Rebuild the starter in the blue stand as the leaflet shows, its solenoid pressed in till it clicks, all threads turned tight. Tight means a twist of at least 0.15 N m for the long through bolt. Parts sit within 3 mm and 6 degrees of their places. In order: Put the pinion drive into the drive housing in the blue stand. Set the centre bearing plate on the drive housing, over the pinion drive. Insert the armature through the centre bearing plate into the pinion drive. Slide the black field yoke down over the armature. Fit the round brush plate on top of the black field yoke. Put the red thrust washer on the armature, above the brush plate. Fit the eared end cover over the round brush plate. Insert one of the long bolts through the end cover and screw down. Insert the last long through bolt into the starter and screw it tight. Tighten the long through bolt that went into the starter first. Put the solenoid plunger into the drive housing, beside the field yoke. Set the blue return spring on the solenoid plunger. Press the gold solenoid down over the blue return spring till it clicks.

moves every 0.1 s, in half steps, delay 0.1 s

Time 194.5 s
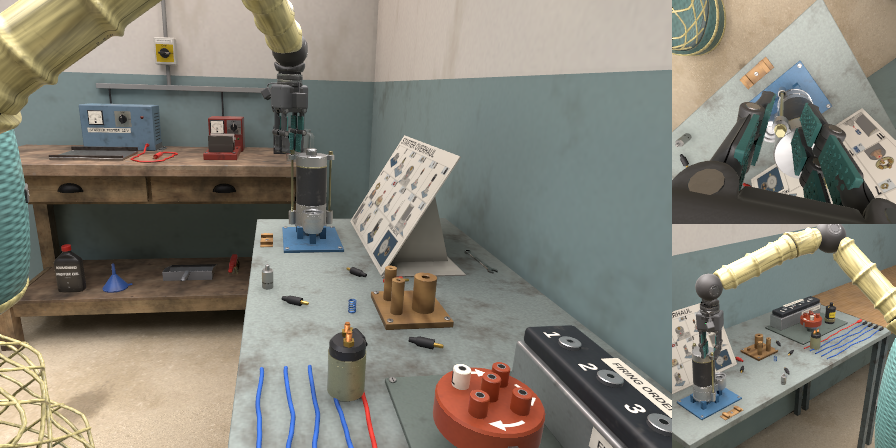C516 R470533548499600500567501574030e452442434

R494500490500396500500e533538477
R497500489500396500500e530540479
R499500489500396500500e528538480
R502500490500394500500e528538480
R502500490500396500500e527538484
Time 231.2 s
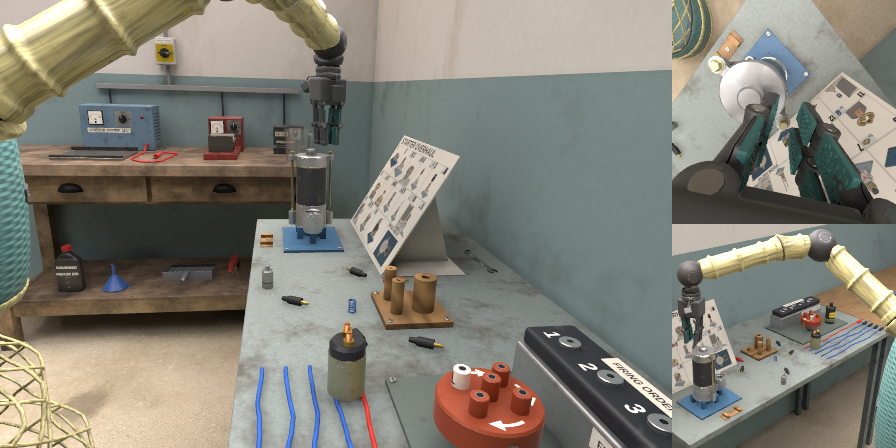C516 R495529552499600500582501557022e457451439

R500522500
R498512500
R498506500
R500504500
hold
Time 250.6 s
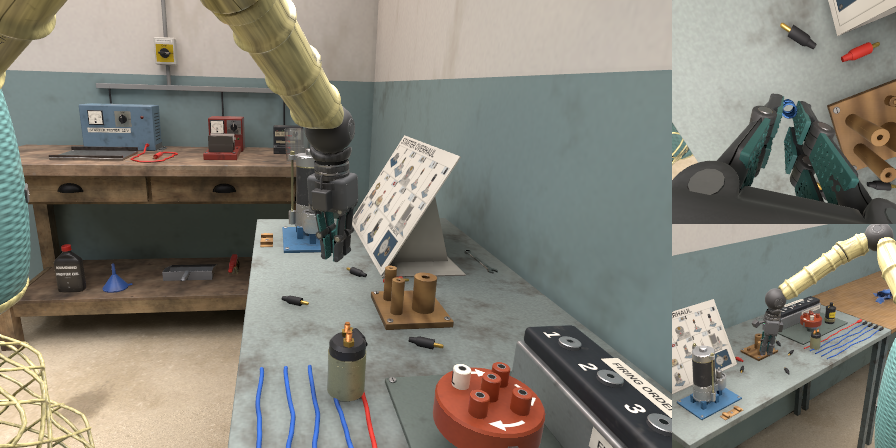C516 R501570465506599511587500451014e452451363

R476468603500476500500e516488568
R476468603500476500500e517492570
R476468603502476500500e515494570
R477468601502476500500e512494569
R475468601502476500500e511498571
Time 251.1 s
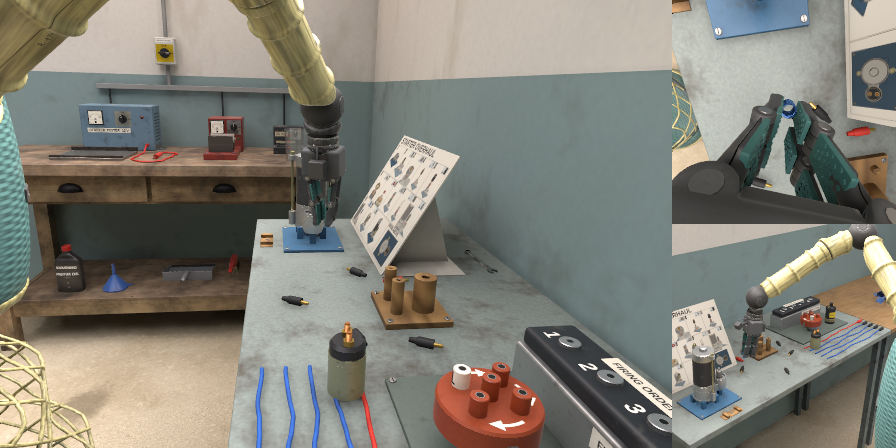C516 R495561492503599512596500472014e456447383

R477468601502476500500e509500570
R477468599500476500500e509500572
R478470596500478500500e507502570
R480476578502480499500
R485486558502486499500
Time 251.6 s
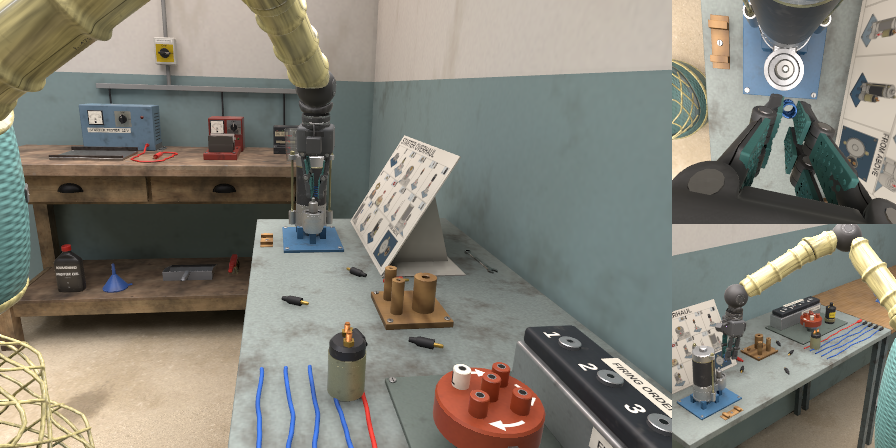C516 R489553519500599512600501494014e459447404

R493500535502492500500
R496512517
R499514506500498500500
hold
hold
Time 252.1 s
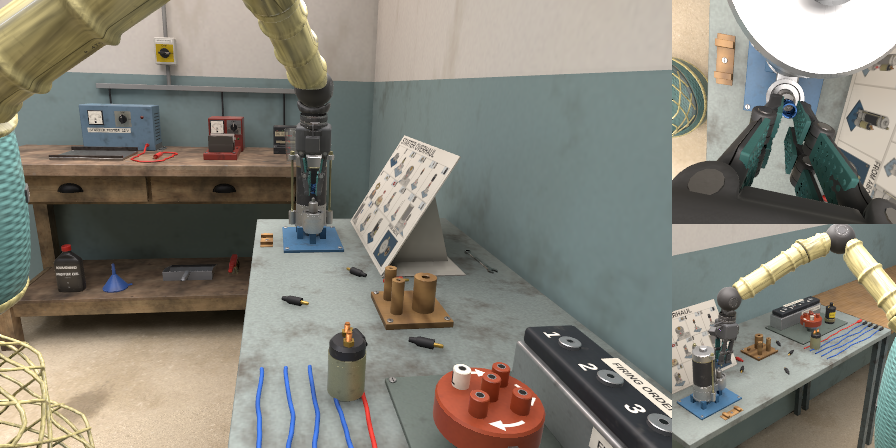C516 R487554526499599513600501500014e460448411

hold
R500508502
R500516502498500500500
R500520502
R500516502
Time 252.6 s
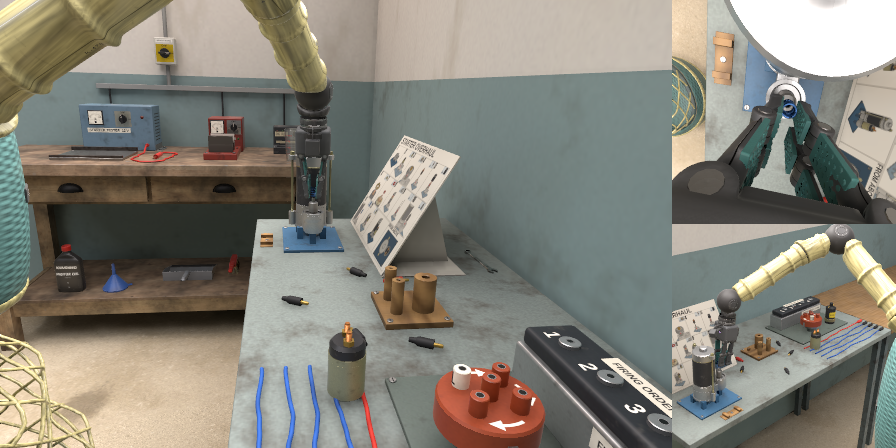C516 R487557526500599512600500500014e460449412

R500514500
R500512500
R498508500
R498504500
hold
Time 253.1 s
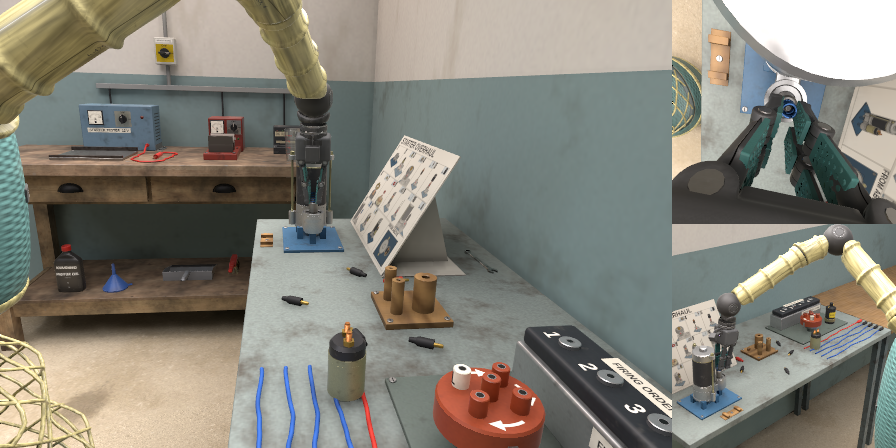C516 R487560526500599512600500500014e460450413

hold
R500500500500500500517
hold
hold
hold
hold
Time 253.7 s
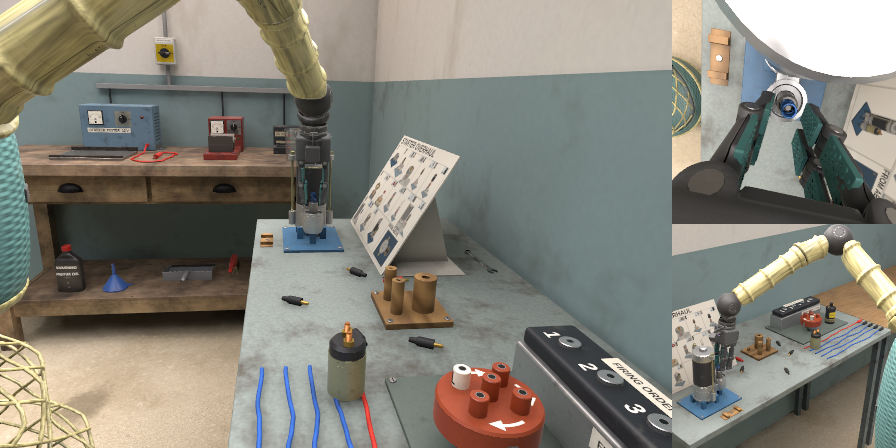C516 R487560526500599512600500500031e460450413

hold
R500478502e498496493
R498460500e495490488
R500458490500504500500e492486482
R503470478500506500503
R507486456498512500500
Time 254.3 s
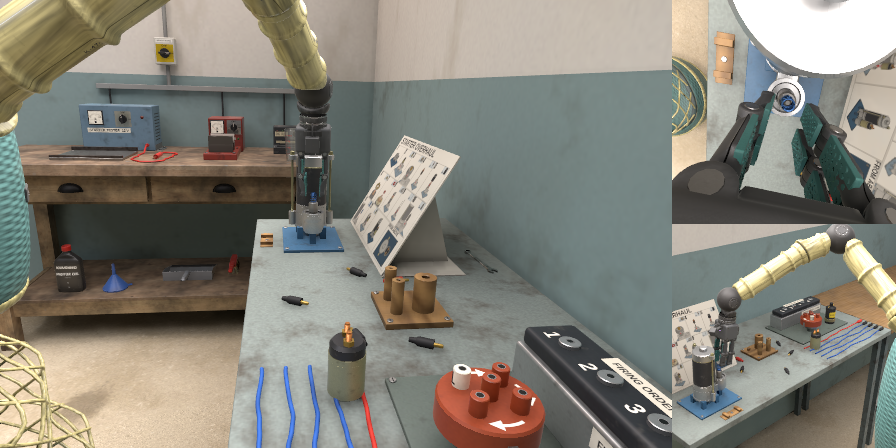C516 R487554525500599512600500499031e459448411

R508498434498520501505
R509502414498526501500e486486434
R513502398496528501504e485486422
R515504392496530501500e481486419
R515504392496532501503e477486420
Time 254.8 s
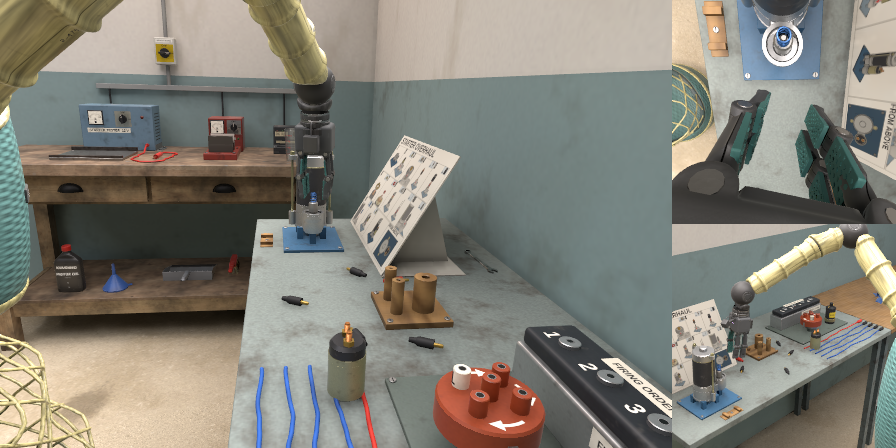C516 R490552506502599510598500480041e456444396

R514504394496532501500e476492422
R514502394496532501504e474494421
R515504392496530501500
R515504392496530501503
R515504392498532501500e470500422
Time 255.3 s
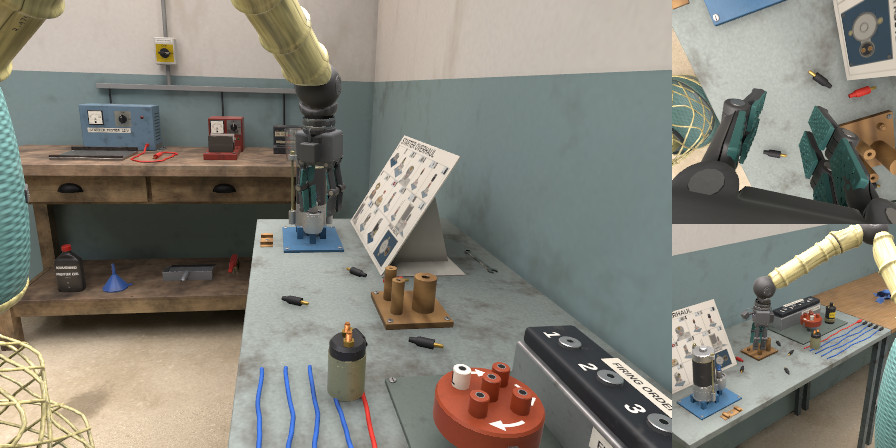C516 R494554477503600507588500452048e449442374

R515504392498532501504e470506422
R515504392495532503500e469508426
R515504392495532503503e466508430
R515504392496530501500e464508431
R515502392496530501503e463510433
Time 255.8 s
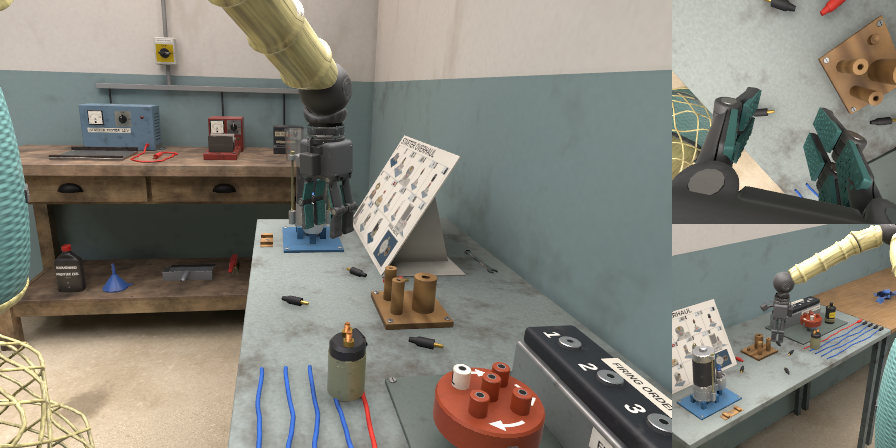C516 R498555448503600504570501429059e440444352

R515502392495532503500e464512437
R517504393497532503504e462512439
R515504392497532503500e459512442
R514502396496530501503e459500457
R509502424496522501500e464450514
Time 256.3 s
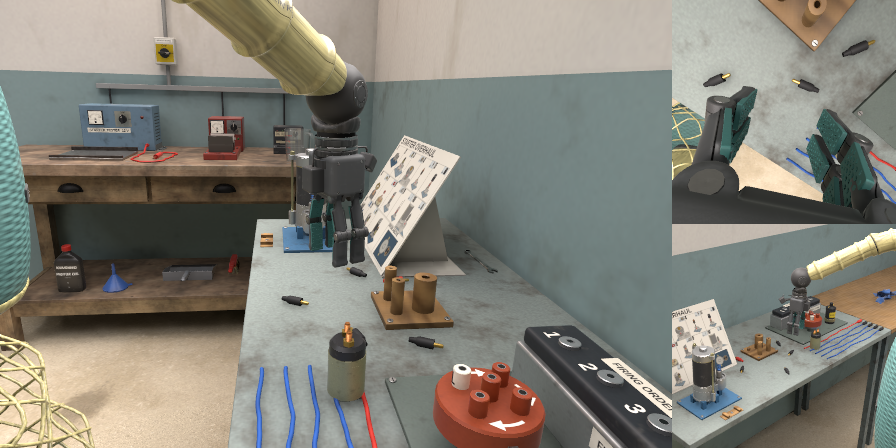C516 R501556418501600502547501412066e430448333

R507498454498514501500e470412563
R505496470498510501500e479428561
R502496474496510499500e484456539
R501496469498510500500e487468528
R505500464500508500500e490472524
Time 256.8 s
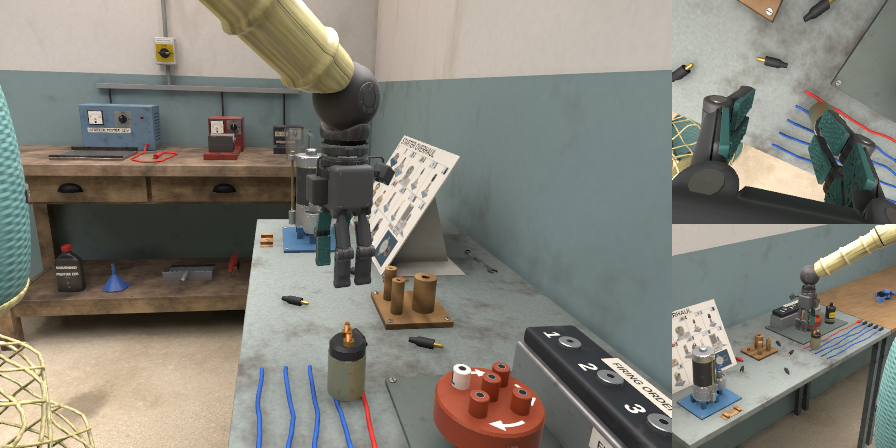C516 R503557404501600500533500406069e422434341

R510506451500512502503e487472526
R511504433500520502500e486468532
R508502428498522501505e487468536
R504506443498518501500e495474536
R503516462498512501500e507482539
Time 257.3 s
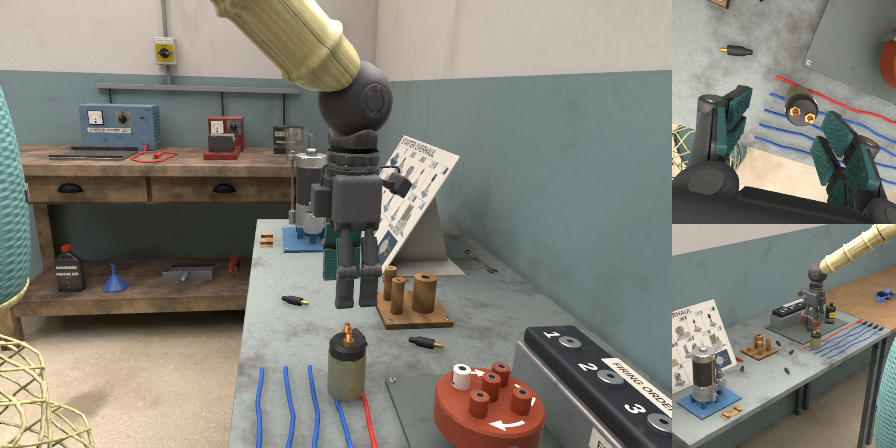C516 R505558389499600500519500402074e419426349

R505526479498506500500e514486543
R502524490e515492537
R498510500e509496521
R498500501500500500500e502498507
hold
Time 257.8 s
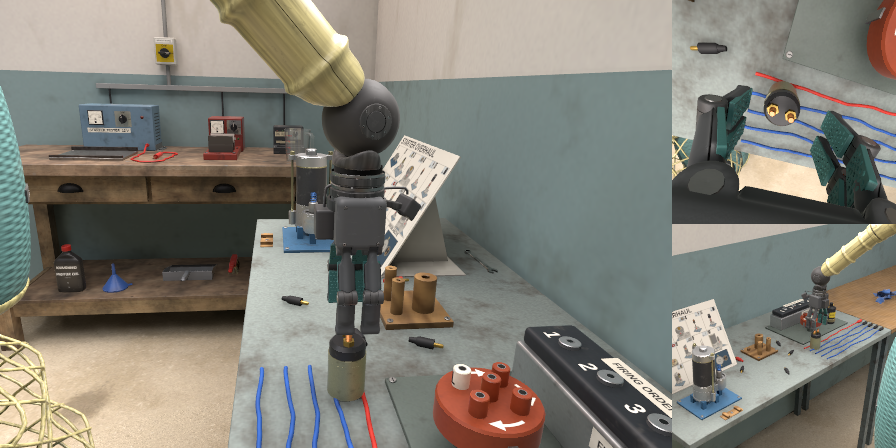C516 R506563383499600499513499401074e421423357

hold
R498522501e514498520
R493546502500500498500e528502538
R495560503
R500560502
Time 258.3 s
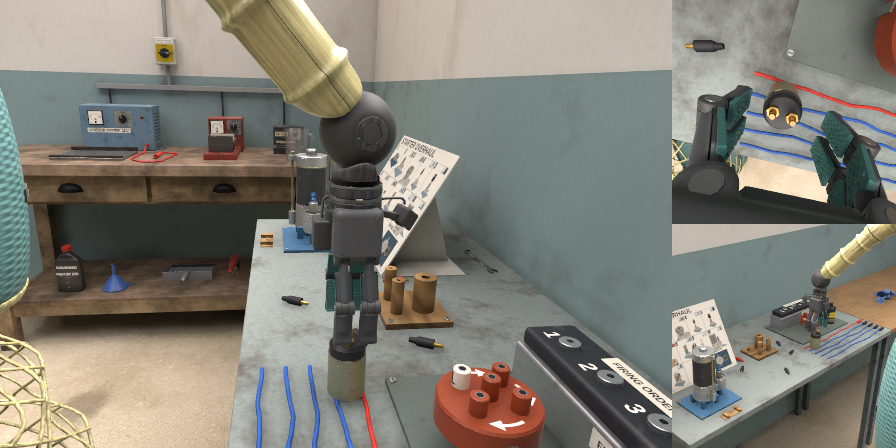C516 R506567383499600500513500401074e424423361

R500546500
R500530500
R498512501
hold
hold
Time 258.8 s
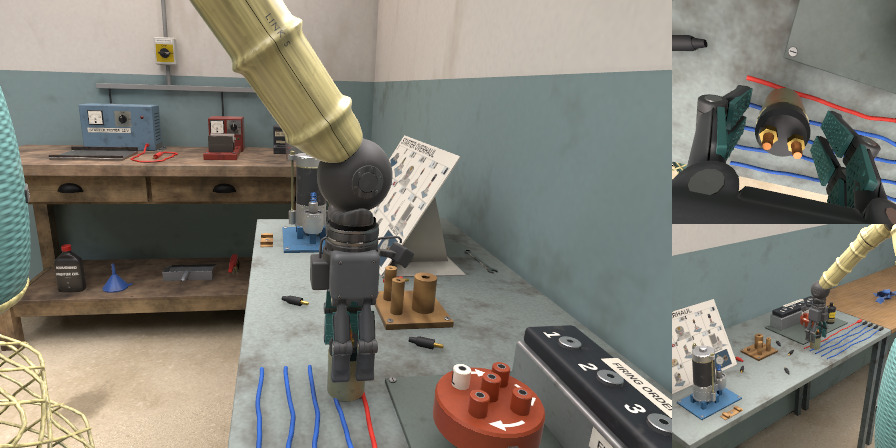C516 R505578383499600500513500401074e431428363

R500498500500500500460
R500498502500500500460
R500498502500500500460
R500498502500500500460
R500498500500500500490
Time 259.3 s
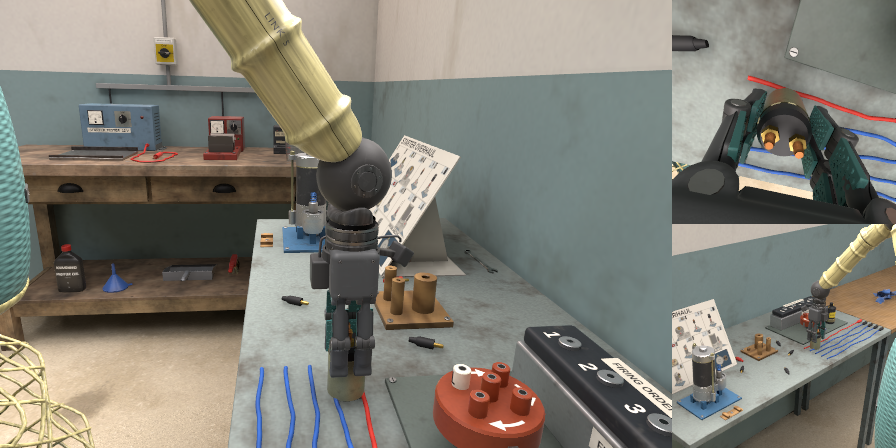C516 R505578384499600500513500401047e431428363

R500498500500500500490
R500498500500500500490
hold
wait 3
R500476502
R499450504
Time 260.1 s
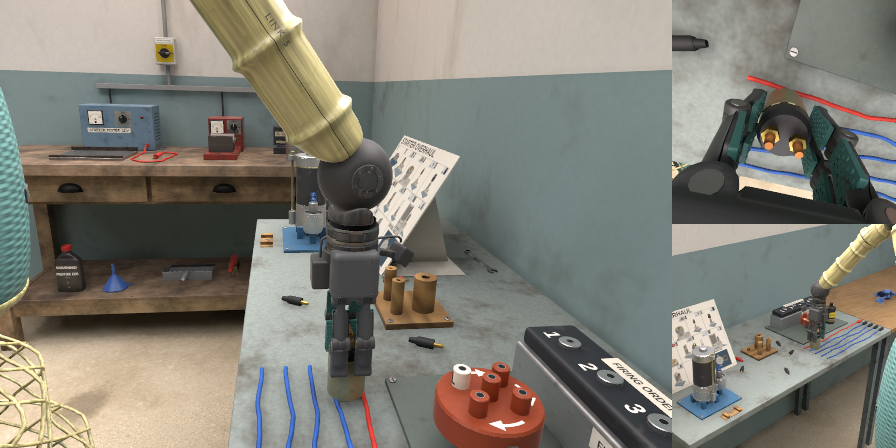C516 R505578383499600500513500401047e431428363

R497432514
R494428523
R495442530498494500500e472476505
R496460534500488500500
R491470551500480500500
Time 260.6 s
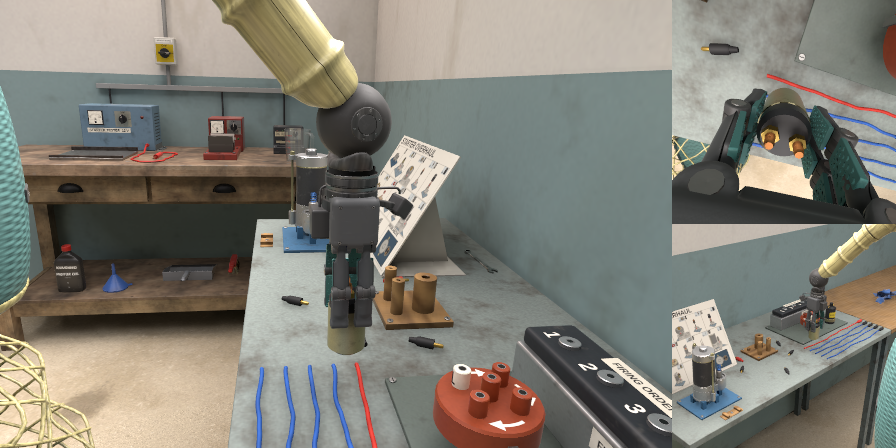C516 R505562390499600499518500402047e422420365

R490470574500472500500
R486470596500468500500
R484474605500466500500e506494526
R483476607500466500500e510498525
R486480606502466500500
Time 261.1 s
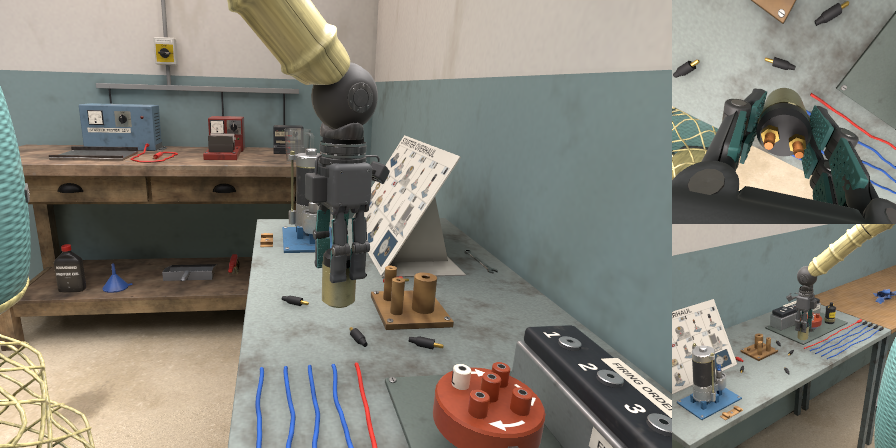C516 R502557411499600499542499409047e422418371

R486480604502466500500
R486480606502466500500
R483478607502466500500
R483478607500466500500e517504537
R486478606500466498500
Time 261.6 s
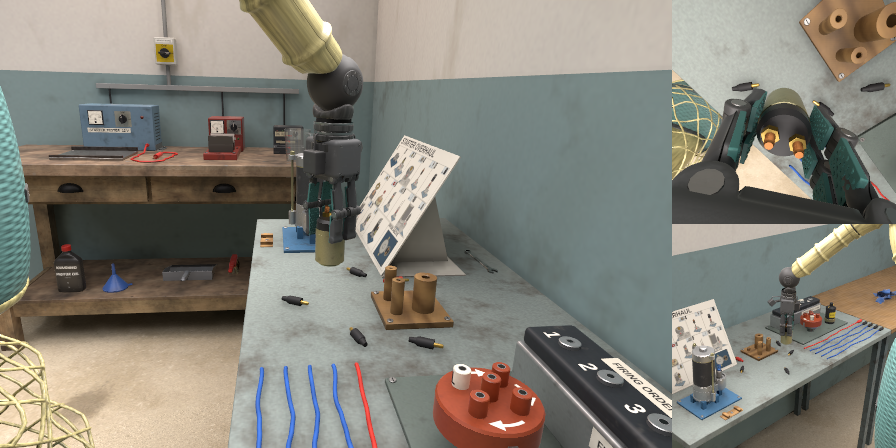C516 R498552440499600499569500428047e426417381

R488478606502468499500
R485478608502466500500
R484480605502466500500
R486480606502466500500e522512545
R486478604500466500500e523514547
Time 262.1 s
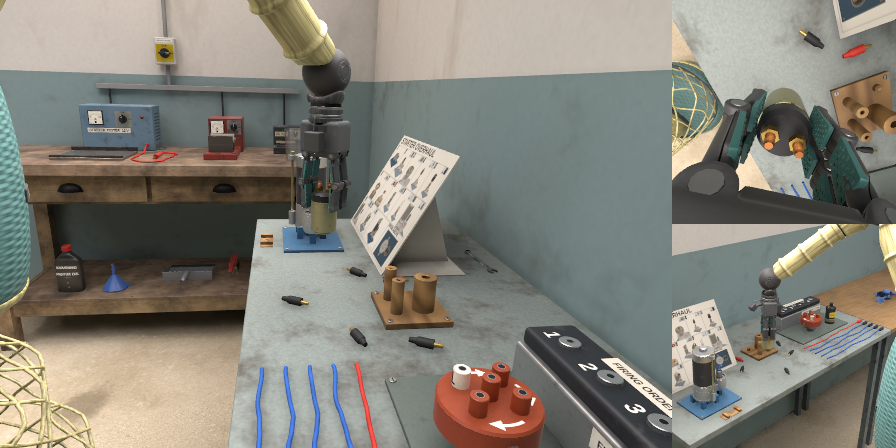C516 R495548468499600499588500453047e430418394

R488478606500466500500
R485478608502466499500
R486480606502468499500
R486478604502468500500
R486478606502466500500
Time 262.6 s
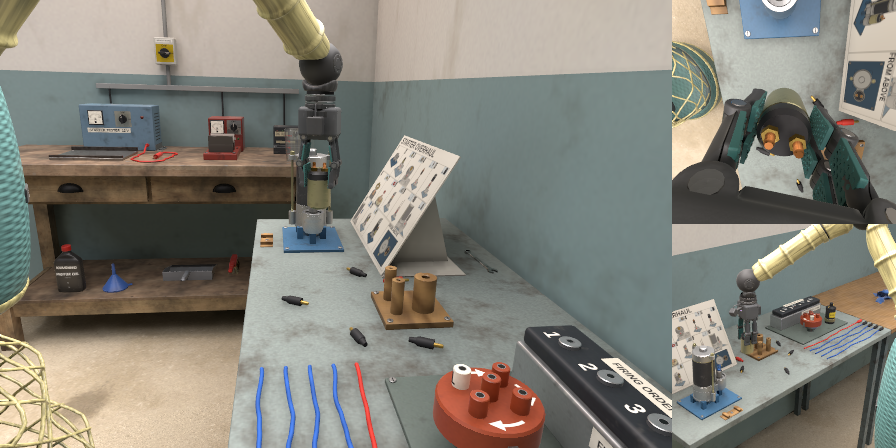C516 R491543497500600499599500483047e436421409

R486480604500466500500e520522559
R485480599500468500500
R487482594502470500500
R489486576502476499500
R493492554502482499500
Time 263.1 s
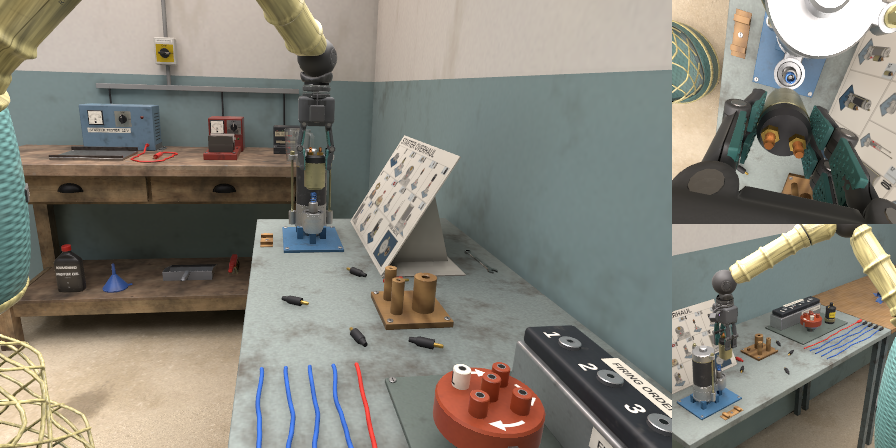C516 R488539524499600499599501513047e440427425

R494502532502490500500
R499512514500496500500
R501510504
hold
hold
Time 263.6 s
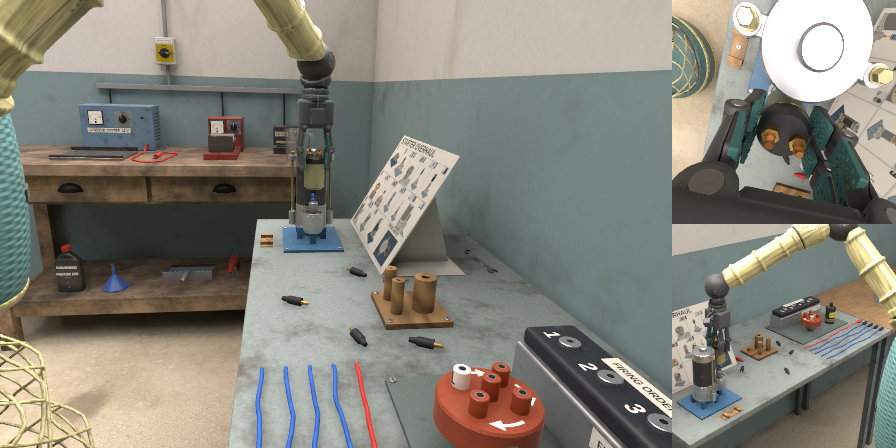C516 R487541530499600500598501520047e442430432

hold
R498508500
R496522499500498500500
R496528499
R498526500
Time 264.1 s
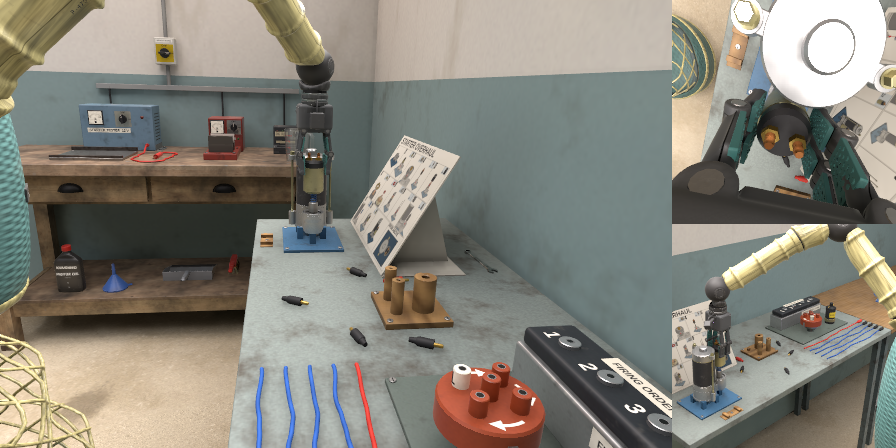C516 R487544530499600500598501521047e442431432

R500524500
R500524500
R500524500
R498522500e510512500
R498518500
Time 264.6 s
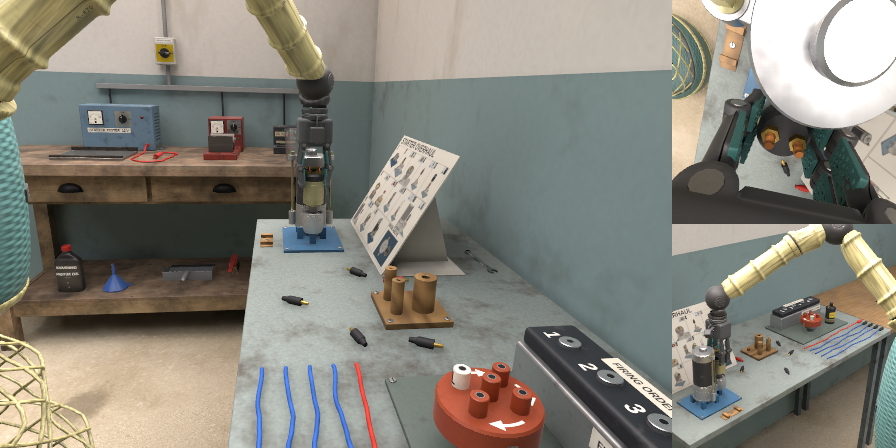C516 R487552530499600500598501521047e444433435

R498516500
R498512500
R498510500
R500504500
hold
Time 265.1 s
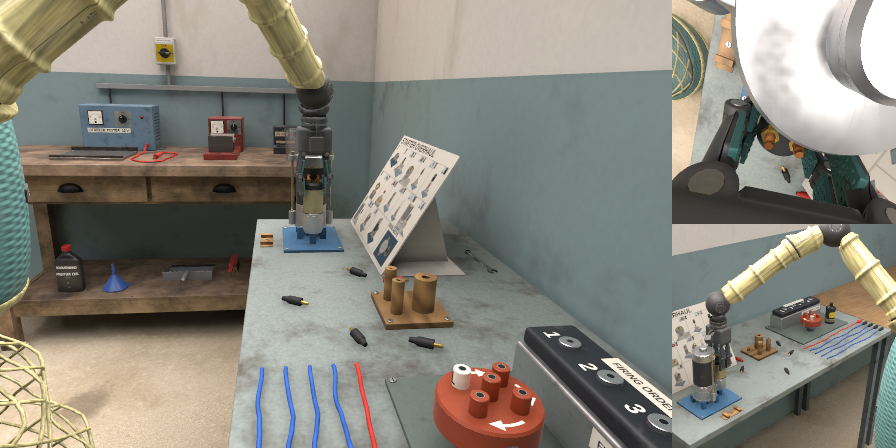C516 R487557530499600500598501521047e446436436

hold
R498506500
R498514500
R498520500
R500526500
R500528500
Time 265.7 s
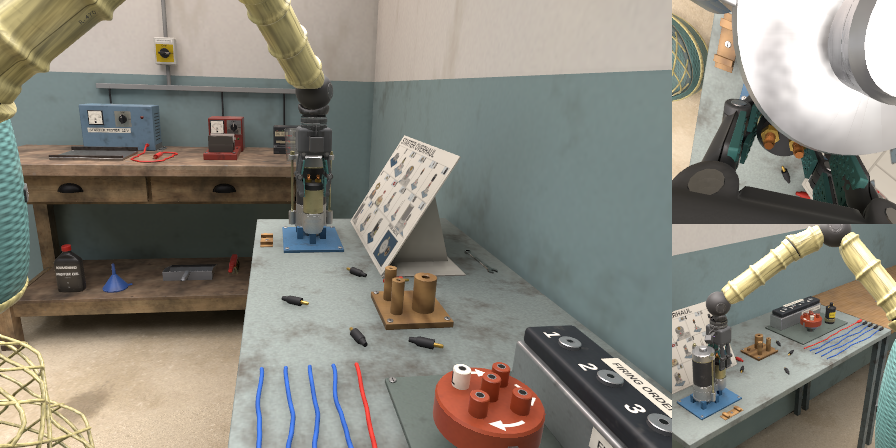C516 R487557530500600500598500521047e446436436

R500526500
R500518500
R498508500
R498506500
hold
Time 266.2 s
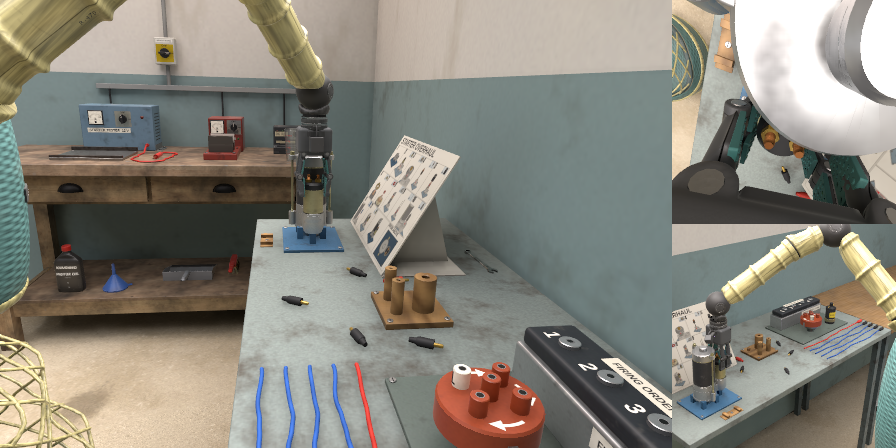C516 R487557530499600500598501521047e446436436

hold
R498514500
R498522500
R498530500
R500536500
R500538498
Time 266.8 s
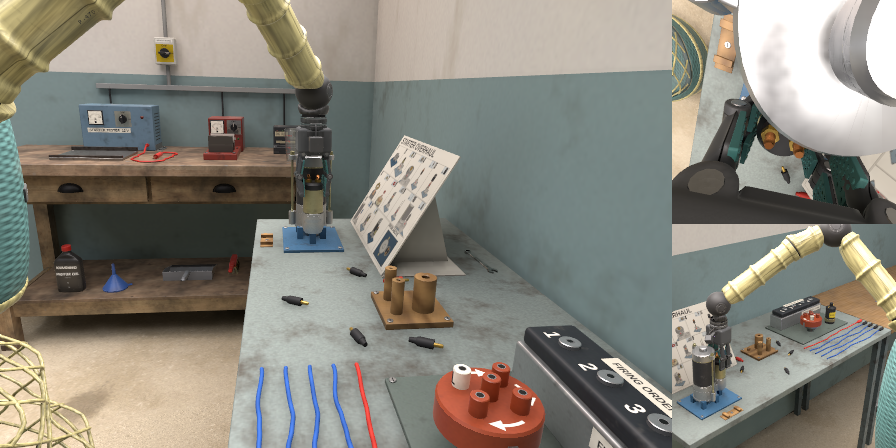C516 R487557530500600500598500520047e446436436

R498534500
R498524500
R498516500
R498514500
hold
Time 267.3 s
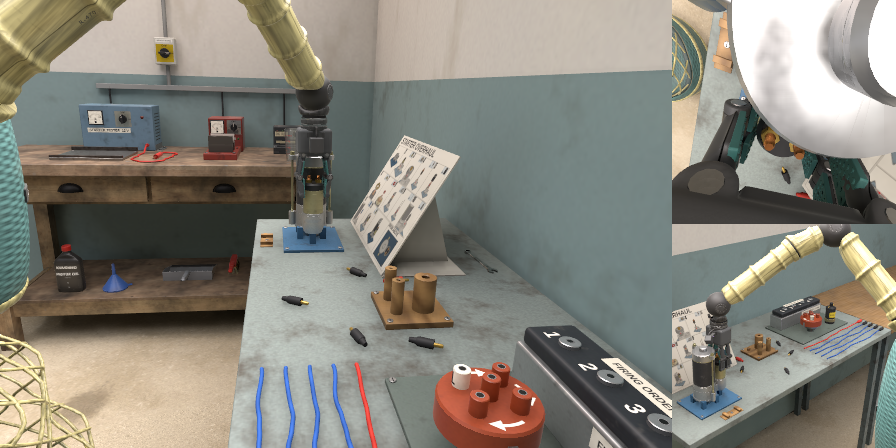C516 R487557530500600500598500520047e446436436

hold
R498504500
R498494500
R498492500
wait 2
R498496500500500502518
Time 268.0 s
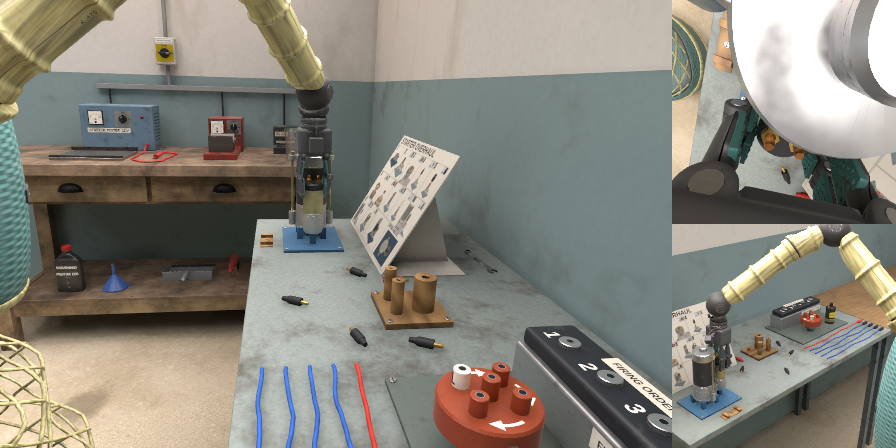C516 R487557530500600500598500520047e445435436

hold
hold
hold
hold
hold
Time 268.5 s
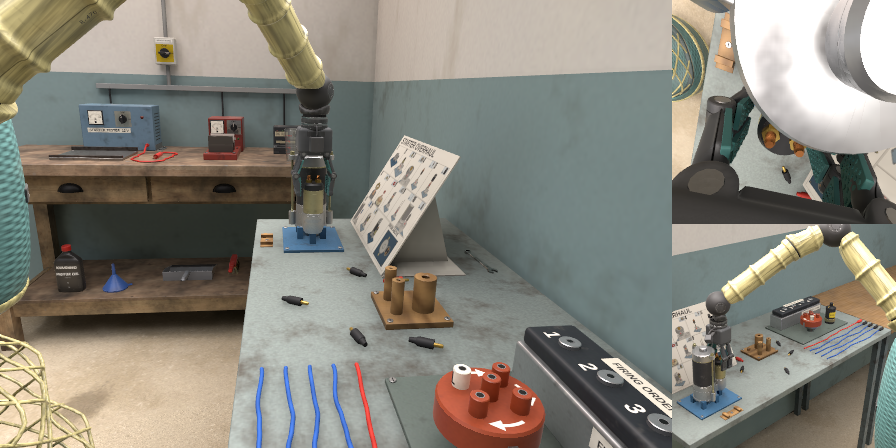C516 R487557530499600500598501520065e446435436

R500476500
R500448500
R498418500e482474475
R498402500e478470472
R501394496e475468469
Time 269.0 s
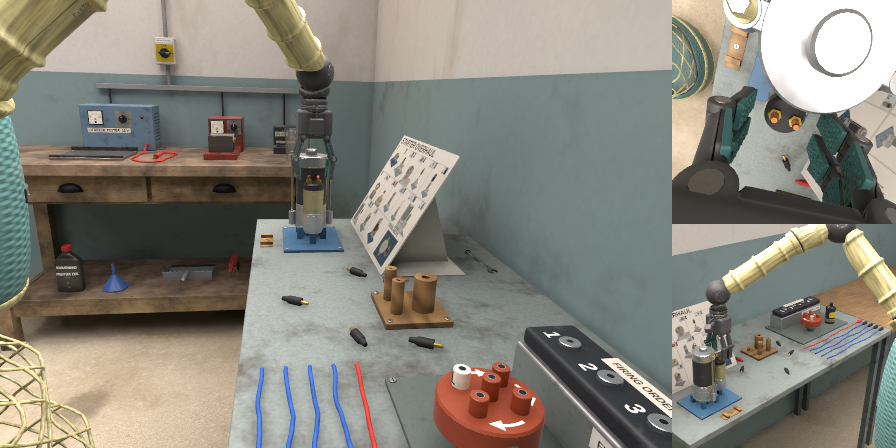C516 R487541530499600500598501520065e442430431

R500394490500500500521e475468467
R503392478e475468461
R504396468500500500534e475470459
R503406464e478474457
R505416464498500500515
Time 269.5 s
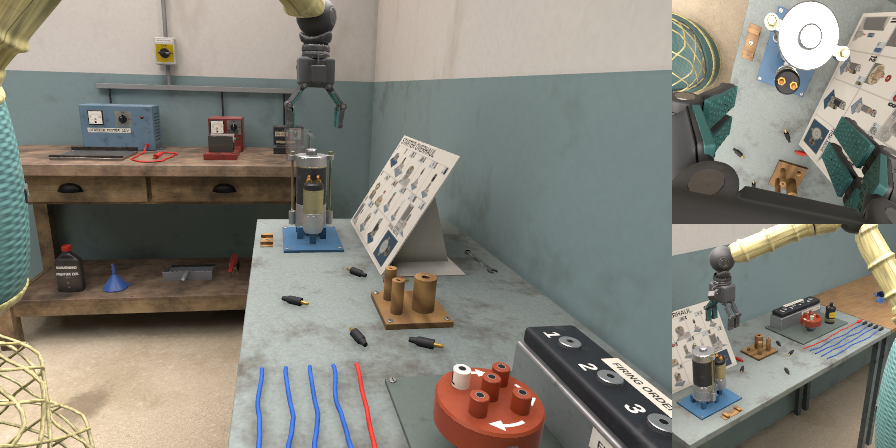C516 R488515524499600501598500520105e436423422

R505438472
R502460482
R500482492
hold
hold
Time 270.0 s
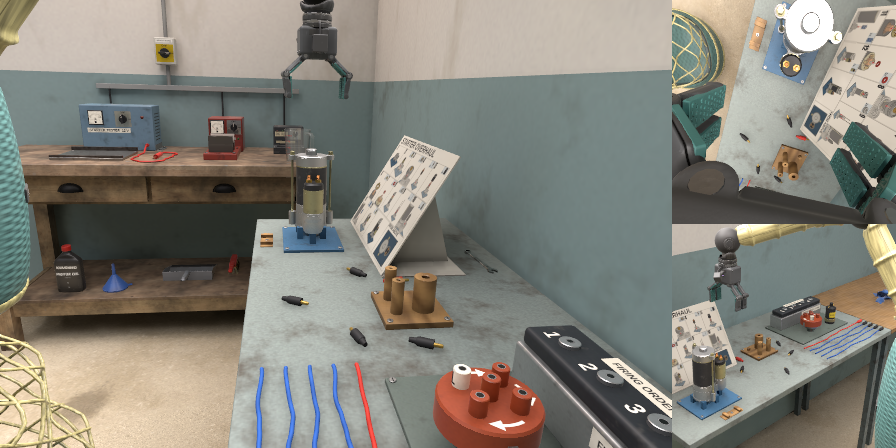C516 R489503519500600500598500520112e432419415

hold
hold
hold
hold
hold
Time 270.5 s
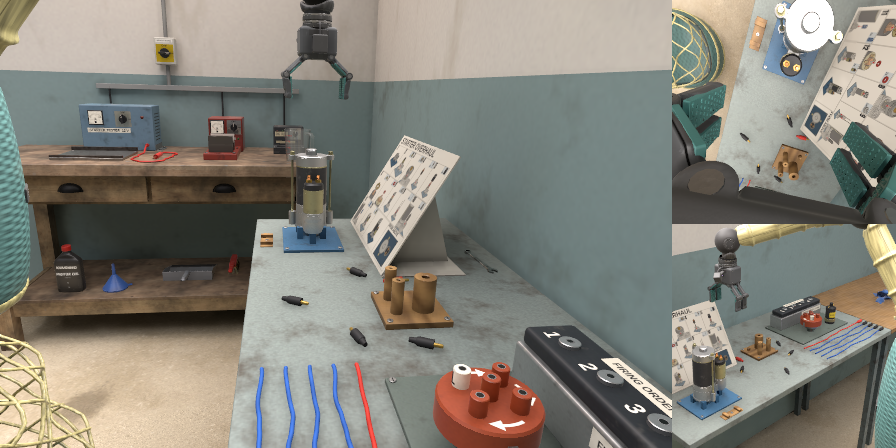C516 R489503519500600500598501520112e432419416

hold
hold
hold
hold
hold
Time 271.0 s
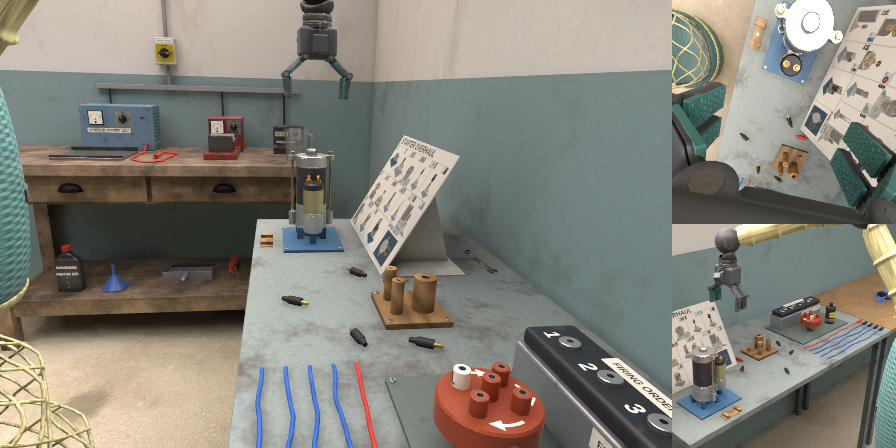C516 R489503519500600500598501520112e432419416

done
